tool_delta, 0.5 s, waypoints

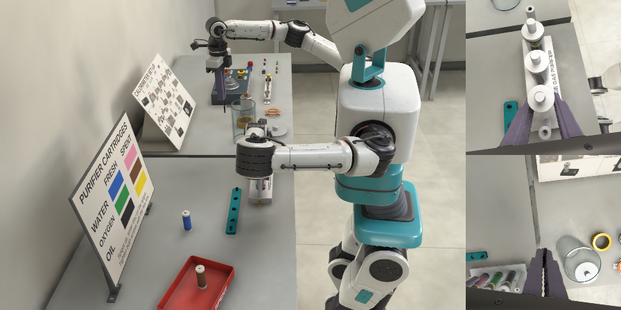R -87 741 1525, 0 100 0, 35 0 94, 4. L 38 915 1250, 4 91 42, 100 0 -10, 36. Base. Camera 995, -3 55 83, 100 6 0

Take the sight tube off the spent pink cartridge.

R499500500500500500496 L534500428500500500490 B500500500
